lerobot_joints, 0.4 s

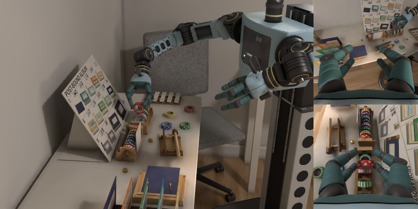R joints 57 59 -68 99 -80 47 -129, 538 -149 105, 30 65 -70, 91 -42 -1, 36, tips 19 -26 131, 19 26 131, -19 28 131, -19 -28 131. L joints 62 126 -59 132 149 -39 38, 401 329 317, 65 -54 -53, -64 -77 0, 56, tips 19 36 131, 19 -36 131, -19 -36 131, -19 36 131. Torso joints 683. Base. Camera 942 1350 814, -28 -87 -42, -95 31 0
{"right_j1.pos": 56.8, "right_j2.pos": 58.6, "right_j3.pos": -68.0, "right_j4.pos": 98.9, "right_j5.pos": -80.3, "right_j6.pos": 46.7, "right_j7.pos": -129.1, "right_grip.pos": 33, "right_thumb_x.pos": 18.6, "right_thumb_y.pos": -26.3, "right_thumb_z.pos": 131.3, "right_index_x.pos": 18.6, "right_index_y.pos": 26.3, "right_index_z.pos": 131.0, "right_middle_x.pos": -18.6, "right_middle_y.pos": 27.7, "right_middle_z.pos": 131.3, "right_ring_x.pos": -18.6, "right_ring_y.pos": -27.6, "right_ring_z.pos": 131.1, "left_j1.pos": 62.3, "left_j2.pos": 126.2, "left_j3.pos": -58.6, "left_j4.pos": 132.0, "left_j5.pos": 149.5, "left_j6.pos": -39.5, "left_j7.pos": 37.8, "left_grip.pos": 50, "left_thumb_x.pos": 18.6, "left_thumb_y.pos": 36.4, "left_thumb_z.pos": 131.0, "left_index_x.pos": 18.6, "left_index_y.pos": -36.1, "left_index_z.pos": 130.9, "left_middle_x.pos": -18.6, "left_middle_y.pos": -36.2, "left_middle_z.pos": 131.0, "left_ring_x.pos": -18.6, "left_ring_y.pos": 36.3, "left_ring_z.pos": 131.0, "t1.pos": 683.1, "forward.pos": 0.0, "left.pos": 0.0, "turn_left.pos": 0.0}

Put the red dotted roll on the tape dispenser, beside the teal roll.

{"right_j1.pos": 55.8, "right_j2.pos": 51.8, "right_j3.pos": -68.1, "right_j4.pos": 95.6, "right_j5.pos": -81.8, "right_j6.pos": 41.6, "right_j7.pos": -128.8, "right_grip.pos": 33, "right_thumb_x.pos": 18.6, "right_thumb_y.pos": -26.5, "right_thumb_z.pos": 131.4, "right_index_x.pos": 18.6, "right_index_y.pos": 27.0, "right_index_z.pos": 131.1, "right_middle_x.pos": -18.6, "right_middle_y.pos": 12.7, "right_middle_z.pos": 127.3, "right_ring_x.pos": -18.6, "right_ring_y.pos": -12.6, "right_ring_z.pos": 128.1, "left_j1.pos": 62.5, "left_j2.pos": 126.2, "left_j3.pos": -58.7, "left_j4.pos": 132.0, "left_j5.pos": 149.5, "left_j6.pos": -39.5, "left_j7.pos": 37.7, "left_grip.pos": 51, "left_thumb_x.pos": 18.6, "left_thumb_y.pos": 36.6, "left_thumb_z.pos": 131.0, "left_index_x.pos": 18.6, "left_index_y.pos": -36.6, "left_index_z.pos": 130.2, "left_middle_x.pos": -18.6, "left_middle_y.pos": -36.3, "left_middle_z.pos": 131.0, "left_ring_x.pos": -18.6, "left_ring_y.pos": 36.7, "left_ring_z.pos": 131.0, "t1.pos": 683.2, "forward.pos": 0.0, "left.pos": 0.0, "turn_left.pos": 0.0}
